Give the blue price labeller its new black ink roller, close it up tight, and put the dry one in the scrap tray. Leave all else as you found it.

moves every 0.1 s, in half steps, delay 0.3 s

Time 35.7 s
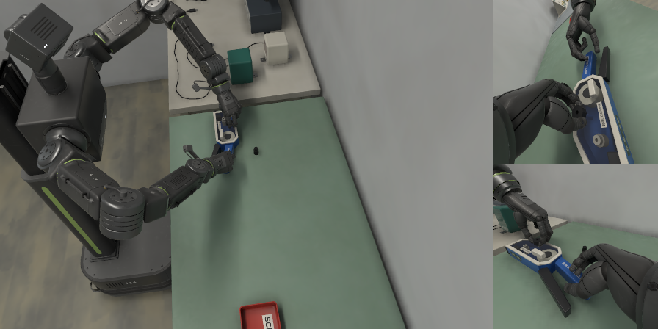C554 R462760448481577561593495535022t513522605i520556605m505557605r491533556l482533550e419689356 L468758485500600502437499578017t512476604i520447605m506446605r492466551l482466546e409678550

L498498501497434500500e504532526
L501498502497420497500e514566538
L501498502500398497500t502487496m499508497r500499499l500499499e525574523
L501496502500378497500
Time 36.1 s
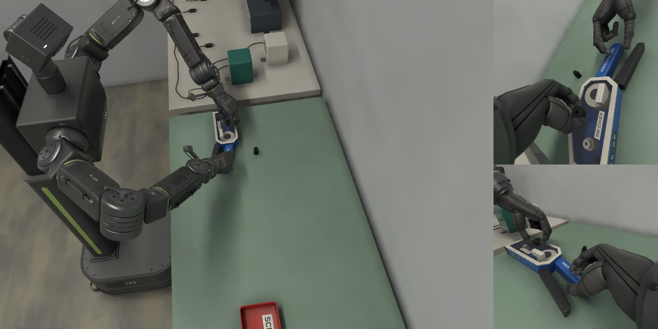C554 R462761447481577561593495535022t513522605i520556605m506557605r491533556l482533550e419689356 L467758486498600501413498548017t512475604i520446605m506445605r492466549l482466544e409669543

L501496502500366497500e543530440
L501496502500362497500e543500406
L498498501502362499500t500486496m500506498r499499499e538482381
L498498501502362499500e529474368
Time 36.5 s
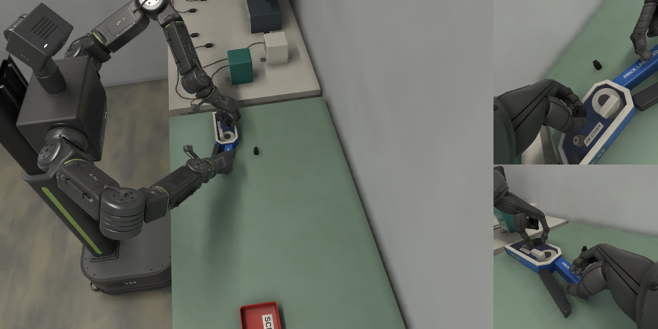C554 R462760448481577561593495535022t513522605i520556605m505557605r491533556l482533550e419689356 L468758486499600500400499491017t513476604i520446605m505446605r492465548l482465543e414678543

L498498501504364499500e520472357
L498496501503376497500e513482373
L498496501503396497500e507492397
L498496501502428499500e504500431
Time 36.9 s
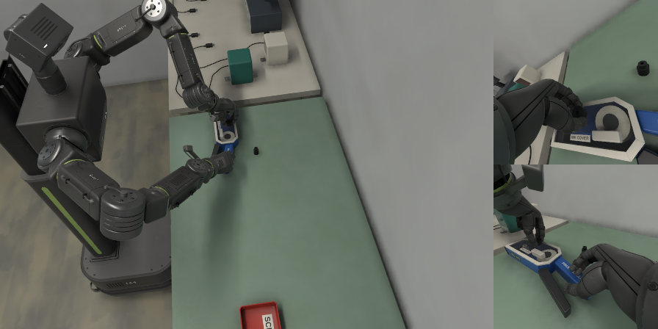C554 R461760447481577561593495535022t513522605i520556605m506557605r491533556l482533550e419689356 L468758486499600499434499425017t513476605i520447605m505446605r491464547l482465543e419675524

Rm498499500 L498498501500460500500
hold
hold
hold
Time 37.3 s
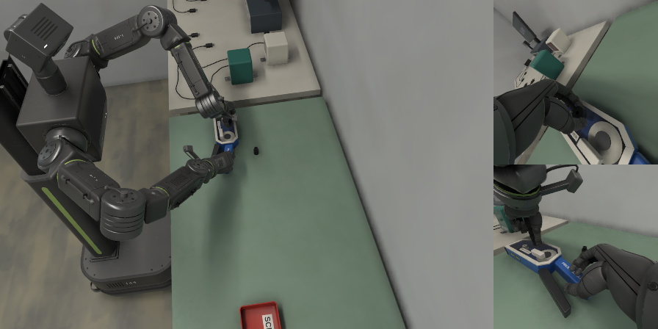C554 R462760447481577561593495535022t513522605i520556605m505557605r491533556l482533550e419689356 L468758486500600500476500403017t512476605i520447605m505446605r491464547l482465543e420673511

hold
L498498501500502500500t501490497i500503499m500504498
L498498501500504500500t500498500i500501500m500501500
Lt500501500i500499500m500499500
L498498501500508500500t500501500i500499500m500499500
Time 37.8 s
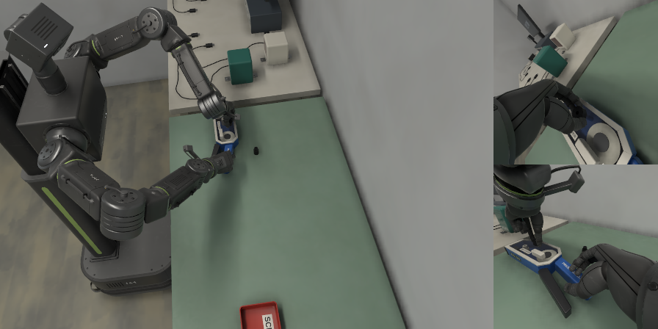C554 R461760448481577561593495535022t513522605i520556605m505557605r491533556l482533550e419689356 L468758486500600500478500402018t512476604i520447605m505445605r491464547l482465543e420674510

Rm499500501 L498498501500528500500t500502500i500498500m500498500e497496521
L498498501500552500500t500502500i500497500m500497500
L498498501500584500500t500507500i500493500m500493500r500500501l500500501e488484560
L498500501500610500500i500493500r500503503l500502504e485488587
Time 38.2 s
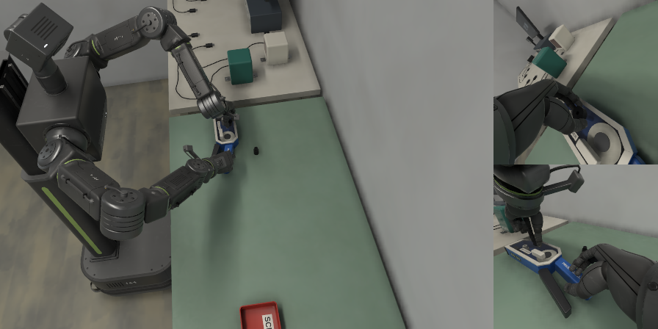C554 R461760448481577561593495535022t513522605i520556605m505557605r491533556l482533550e419689356 L468758486500600500473500404022t512479605i520445605m505444605r491464547l482465543e420673511

L497500500498626501500r500501505l500501503e485512624
Rm500499500 L497500500497634500500i500497500m500498500r500501503l501502504e479526636
L497500500497636500500r500500502l500500502e473540644
L497498500499638498500r500500502e467548636
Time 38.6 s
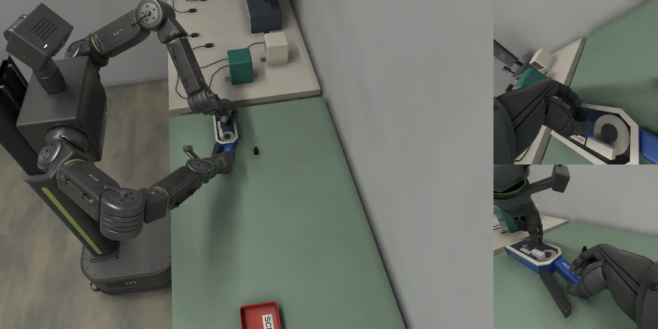C554 R461760447481577561593495535022t513522605i520556605m505557605r491533556l482533550e419689356 L468758486499600500428500430035t512485605i520438605m505437605r491466550l481466546e418671523

L496498501499638498500l500500501
Rm499500501 L497498503499636498500t500499500r500500502e461544605
L497500503499628498500l501500501e467538578
L500500503496620498500r500500502l501500501
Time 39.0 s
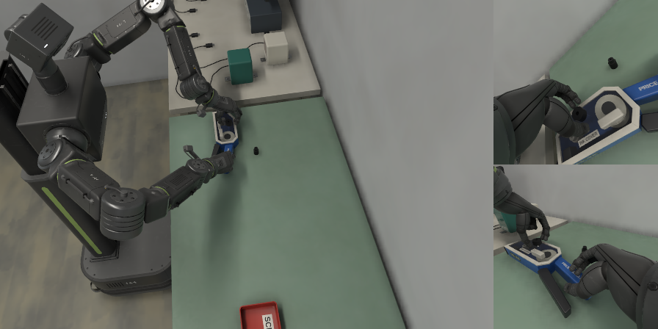C554 R462761447481577561593495535022t513522605i520556605m506556605r491533556l482533550e419689356 L468758485498600501400498498037t512486605i520436605m505436605r491466553l481466548e413677544

L501498502496612498500e486558546
L506496500496610498500e494596545
L504496502496614498500l500501501
L501498502494622500500
